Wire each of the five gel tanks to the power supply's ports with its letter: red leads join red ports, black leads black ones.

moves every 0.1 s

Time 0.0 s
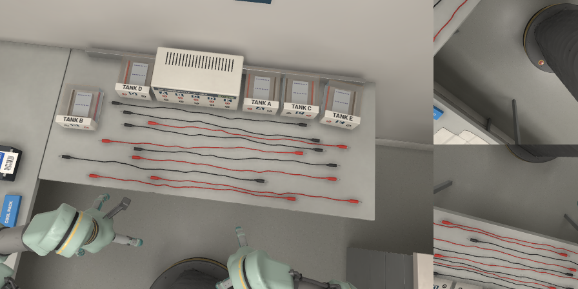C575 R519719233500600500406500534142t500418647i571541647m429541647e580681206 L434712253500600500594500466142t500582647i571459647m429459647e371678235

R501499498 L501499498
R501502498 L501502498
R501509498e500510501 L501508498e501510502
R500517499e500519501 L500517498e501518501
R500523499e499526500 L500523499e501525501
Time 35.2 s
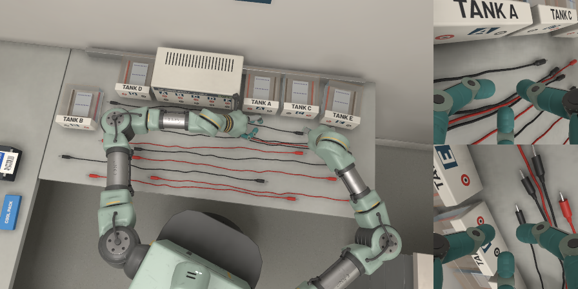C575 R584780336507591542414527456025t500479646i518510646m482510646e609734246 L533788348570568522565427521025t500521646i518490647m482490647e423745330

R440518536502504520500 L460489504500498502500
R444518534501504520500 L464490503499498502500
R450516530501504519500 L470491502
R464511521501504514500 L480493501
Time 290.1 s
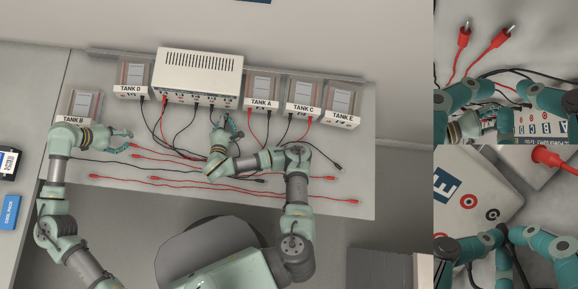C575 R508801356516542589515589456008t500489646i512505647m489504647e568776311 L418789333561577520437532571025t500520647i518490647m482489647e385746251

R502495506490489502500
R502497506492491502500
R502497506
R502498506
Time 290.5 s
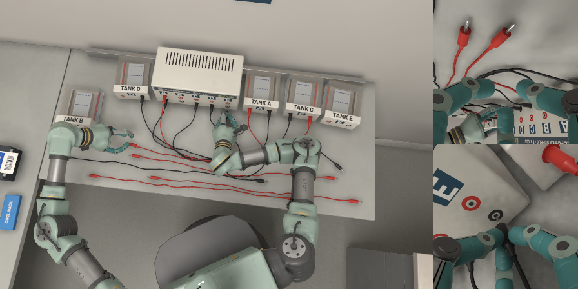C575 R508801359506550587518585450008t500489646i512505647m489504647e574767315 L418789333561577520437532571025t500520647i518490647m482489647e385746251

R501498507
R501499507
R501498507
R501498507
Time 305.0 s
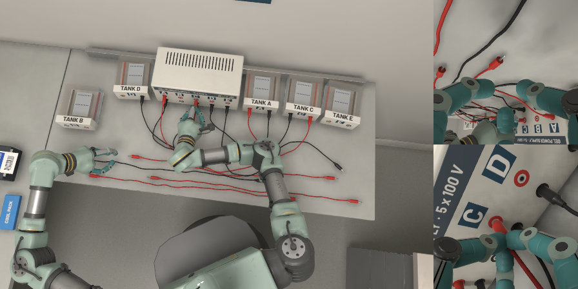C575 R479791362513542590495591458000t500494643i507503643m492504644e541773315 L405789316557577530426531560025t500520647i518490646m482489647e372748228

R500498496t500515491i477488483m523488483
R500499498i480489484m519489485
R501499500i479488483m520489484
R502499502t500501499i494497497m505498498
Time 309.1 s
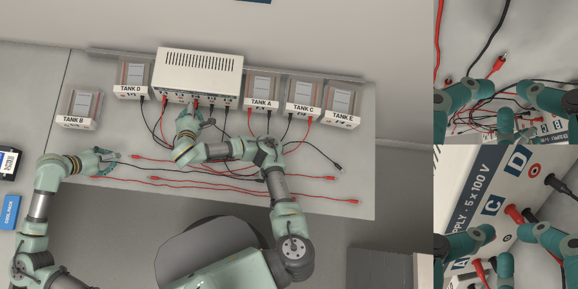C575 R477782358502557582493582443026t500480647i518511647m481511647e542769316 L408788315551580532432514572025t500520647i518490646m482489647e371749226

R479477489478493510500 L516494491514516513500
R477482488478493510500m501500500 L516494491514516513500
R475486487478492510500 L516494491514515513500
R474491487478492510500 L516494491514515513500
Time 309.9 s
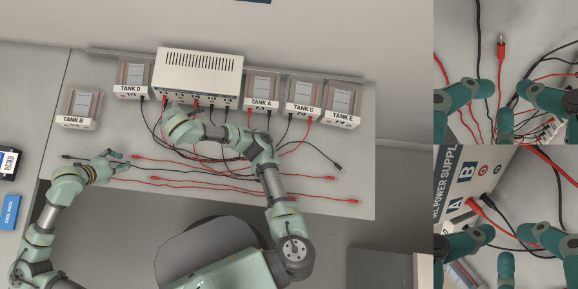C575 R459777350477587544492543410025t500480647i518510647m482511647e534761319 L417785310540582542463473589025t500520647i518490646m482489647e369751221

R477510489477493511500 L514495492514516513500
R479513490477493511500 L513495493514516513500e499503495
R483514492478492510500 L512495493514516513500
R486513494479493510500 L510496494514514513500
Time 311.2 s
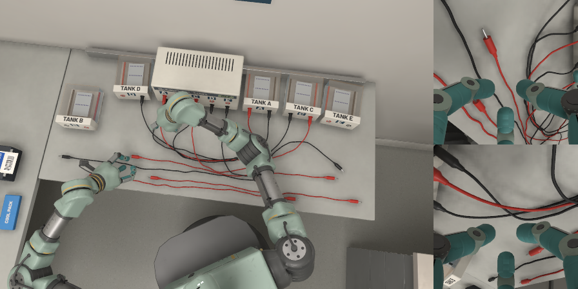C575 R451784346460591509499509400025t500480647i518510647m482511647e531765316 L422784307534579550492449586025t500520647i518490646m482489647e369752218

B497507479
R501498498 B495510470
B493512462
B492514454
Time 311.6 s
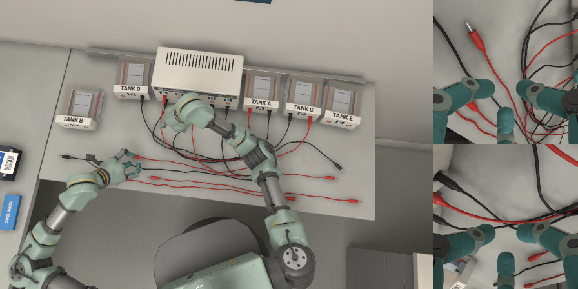C575 R458784347460591511492509401025t500480647i518510647m482511647e537765311 L427784310538579548498449586025t500520647i518490646m482489647e368752225

B492517446
B491519439
B490521433
B489523428
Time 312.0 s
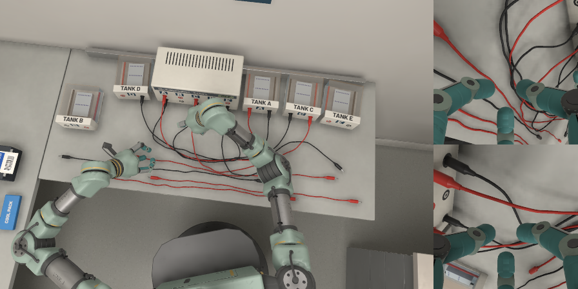C575 R478784346463591518474509404025t500480647i518510647m482511647e549765298 L441784316546579540513449585025t500520647i518490646m482489647e368752242

B488525423
B487526418
B487527415
B487528414
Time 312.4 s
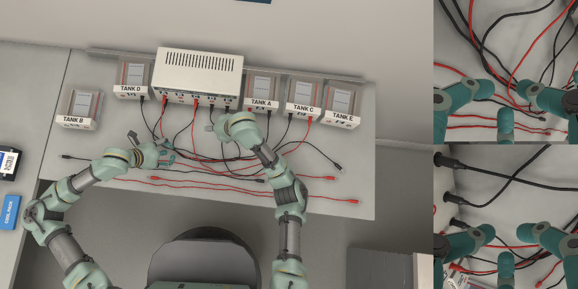C575 R503784340468591526453509412025t500480647i518510647m482511647e561765277 L460784319554579529532449580025t500520647i518490646m482489647e372752264

B487528413
B487528412
B487528412
B487528414
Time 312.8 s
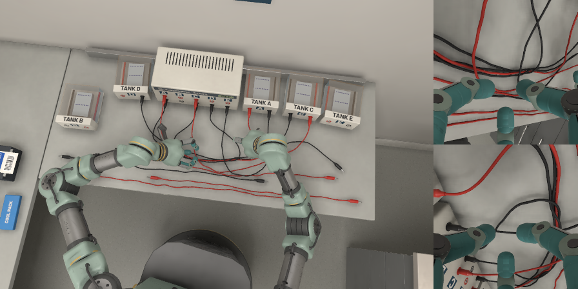C575 R525784330474591533435509424025t500480647i518510647m482511647e568765253 L479784319559579516549449571025t500520647i518490646m482489647e382752287

B487527417
B488526421
B489524425
B490522430
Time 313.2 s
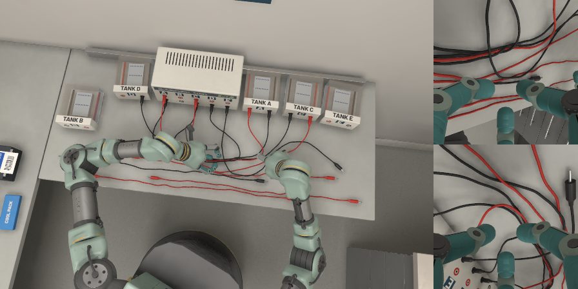C575 R545783313483591538419509441025t500480647i518510647m482511647e569765229 L497784313561579502564449557025t500520647i518490646m482489647e396752304

B490520436
B491518442
B492516449
B493514457
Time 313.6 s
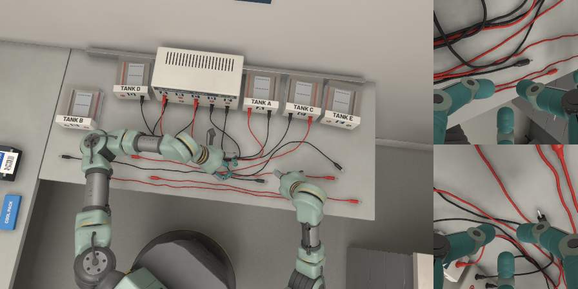C575 R559784297490591540410509458025t500480647i518510647m482511647e567765212 L512784306560579491574449544025t500520647i518490646m482489647e409752315

B494511466
B495508474
B497505483
B499503492
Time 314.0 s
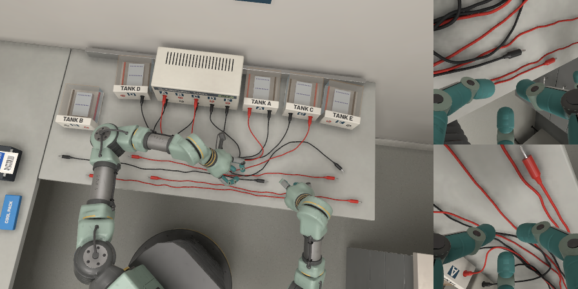C575 R563784289494591541407509465025t500480647i518510647m482511647e565765204 L517784302559579486577449538025t500520647i518490646m482489647e415752320

hold
hold
hold
L499498498
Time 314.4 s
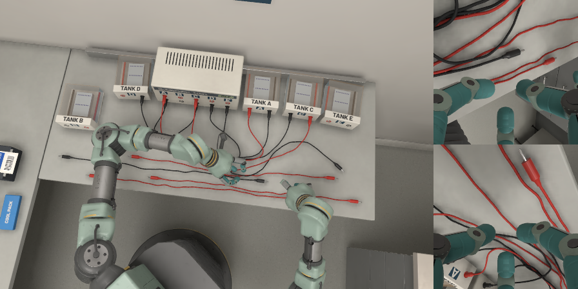C575 R564784289494591541406509466025t500480647i518510647m482511647e565765204 L518784302559579486577449538025t500520647i518490646m482489647e415752320

hold
hold
hold
R496503503501498507500 L507503497505505497500
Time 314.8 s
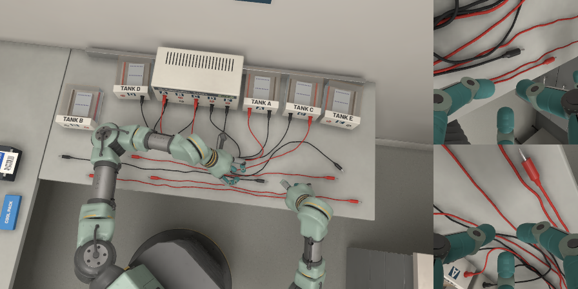C575 R564784289494591541406509466025t500480647i518510647m482511647e565765204 L518784302559579486577449538025t500520647i518490646m482489647e415752320

R492507508501496514500 L514509496511510495500
R487513514501494520500 L522515494515514492500
R484518517501493523500 L527519493517515491500
R483521519501493524500 L528522493518516491500
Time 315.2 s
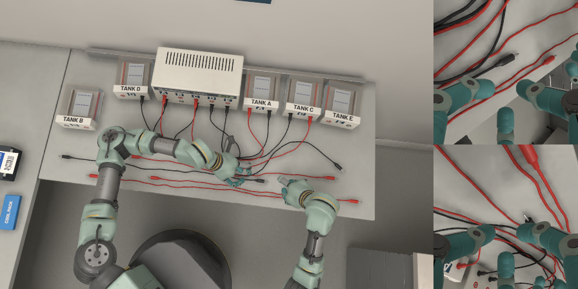C575 R560787292477589540408494461025t500480647i518510647m482511647e562766206 L523787301563577488577441522025t500520647i518490646m482489647e418757319

R483523518502493524500 L528524492518516491500
R486525515502494522500 L523526494517515491500
R488525511502495519500 L518526495515513492500
R492519506501497513500 L512520496511509495500
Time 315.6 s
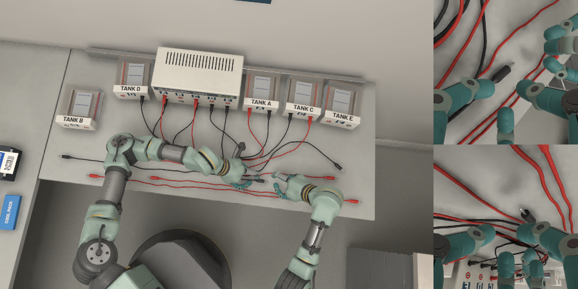C575 R555794298454580539415473455025t500480647i518510647m482511647e557767211 L531795300567573491573432499025t500520647i518490646m482489647e423765316

L506511497506505497500
hold
hold
hold
hold
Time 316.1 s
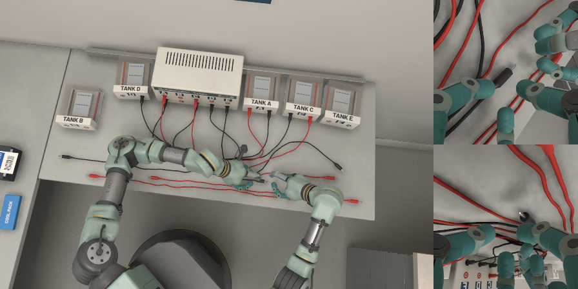C575 R554797299449577538417468454025t500480647i518510647m482511647e556767213 L533798299569572492571431492025t500520647i518490646m482489647e423767314

R494505502 L505504499
R490510506 L509510498
R487513508 L512514497
R488513508 L511514497
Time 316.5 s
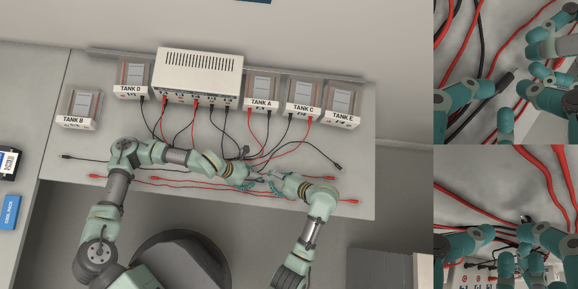C575 R552800300449577538417468454025t500480647i518510647m482511647e554768214 L534801299569572492572431492025t500520647i518490646m482489647e425769313

R491511505501501500500 L510511497
R495510502 L509509498501499500500
R497508499 L508507498
R499506499 L507505497t500495500i497502500m504502500
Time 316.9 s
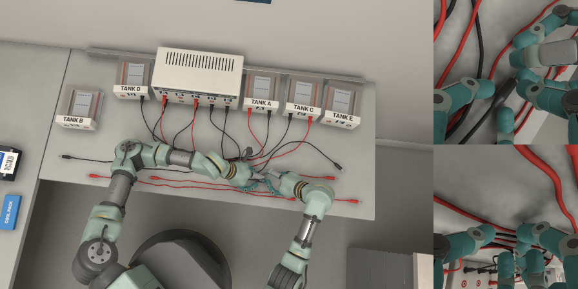C575 R550804302449576539417468454025t500480647i518510647m482511647e552769215 L538804299569572492572431492025t500520647i518490646m482490647e428771312

R499504498 L504504498i496502500m504503500
L502503499t500494500m505503500
L501503499t500494500i496501501m505503500
L500503498t500494500i497501501m505503500
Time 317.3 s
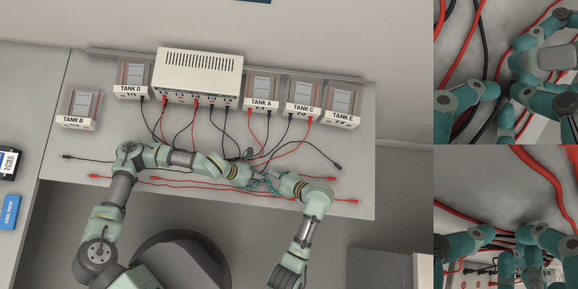C575 R550804302449576539417468454024t500480647i516510646m482511647e552770215 L538805299569572493572431492012t500513647i513494646m488493647e429772312

Lt500494500i499499501m505503500
Lt500495498i496501499m506503498
Ri503501501 Lt500490495i489505495m512507493
Lt500485492i483508491m517510489
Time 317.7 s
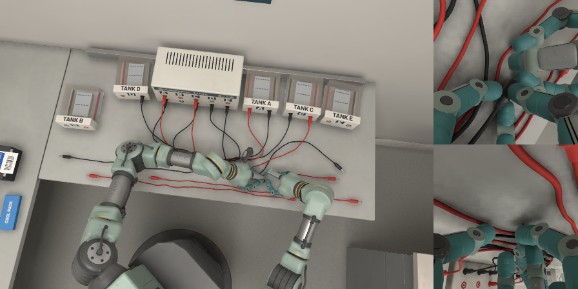C575 R550804302449576540417468454024t500480647i516510646m482511647e552770215 L538805299569572493571430492009t500511647i513494646m489494647e428772312

Ri504501501 Lm517510489
L500502498
hold
Ri505501502
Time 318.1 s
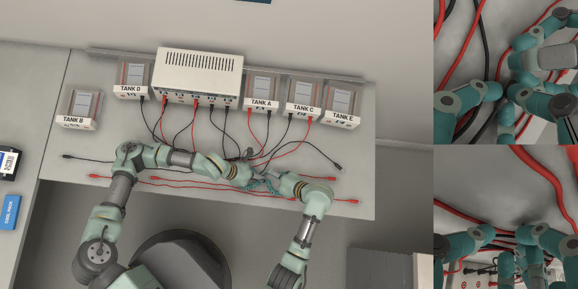C575 R550804302449576540417468454024t500480647i516510646m482511647e552770215 L538805299569572493571430492008t500511647i512495646m490494647e428772312

Rt500499500
hold
Ri505501502
Ri506501502
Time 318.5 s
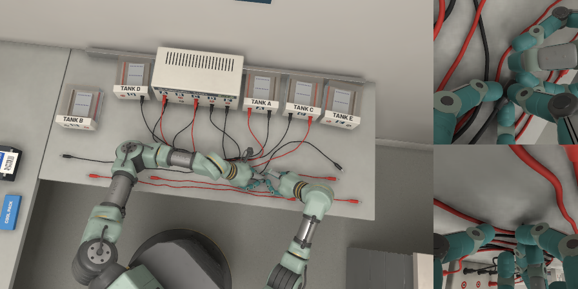C575 R550804302449576540417468454025t500479647i516510646m482511647e552770215 L538805299569572493571430492008t500511647i512495646m490494647e428772312

R500500498i506502502
R509491497 L498489499500497500500
R521479495 L495471501501492499500
R523461495i506501502 L488453506502486497500e495485508
R514445496t500501500i499499500 L480441512504481496500e489481511
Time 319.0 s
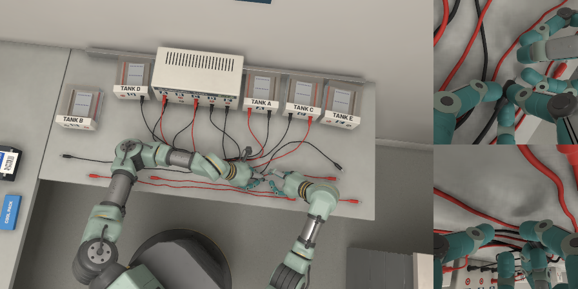C575 R553802302449576539417468454028t500479647i521511648m482511647e554766215 L538802300570572496571430495007t500510647i512494646m489494647e428770313

R496450498i496499499 L471439518504477495500
R481467500 L465441523505475494500
R478485500 L460446527504474494500
R484496500 L456452531505473494500
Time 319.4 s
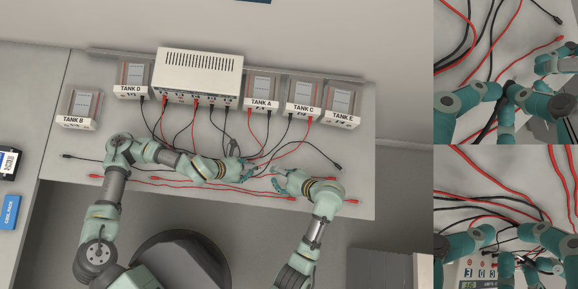C575 R553789302449576540417468454026t500480647i519511647m482511647e556763215 L530784306572568515567427507007t500510647i512494646m489494647e422763316

L452461534504473494500
L449468536505473494500
L446477538504473494500e461489500
R499498498 L444483539505474494500
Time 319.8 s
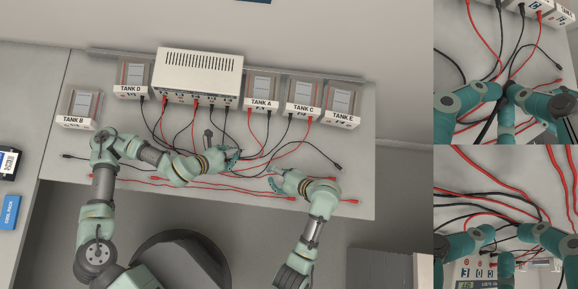C575 R550789302449576539417468454026t500480647i518511647m482511647e555764215 L513772318568561541557421523007t500510647i512494646m489494647e411757318

L443491540505474494500
L443495541505474495500
L443502541505473495500
L444507541504473495500
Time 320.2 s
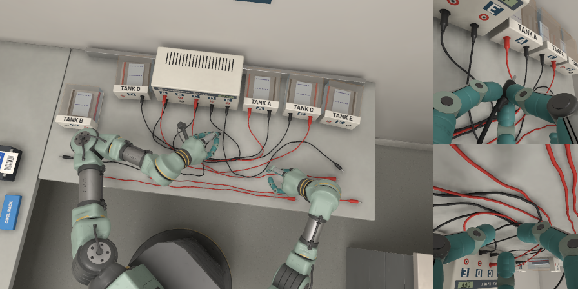C575 R550789302449576539417468454026t500480647i518511647m482511647e555764215 L495770331557555561545417533007t500510647i512494646m489494647e397755316

L445516540504473494500
L447523539505474494500
L451532536505474494500
L455540533505474495500
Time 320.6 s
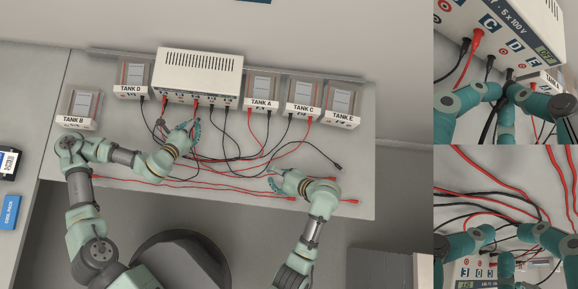C575 R550789302449576539417468454026t500480647i518511647m482511647e555764215 L479776344542549577529413540007t500510647i512494646m489494647e386754312

L460546531505473495500
L464551531505473495500
L472552531505475495500
L481550531504478495500
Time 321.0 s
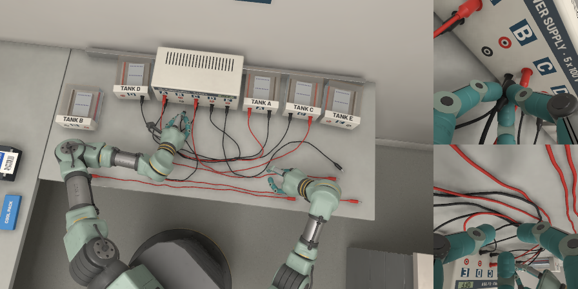C575 R550789302449576539417468454026t500480647i518511647m482511647e555764215 L467791354521543588513410542007t500510647i512494646m489494647e384762308

L490538524503484497500
L495523514
hold
hold
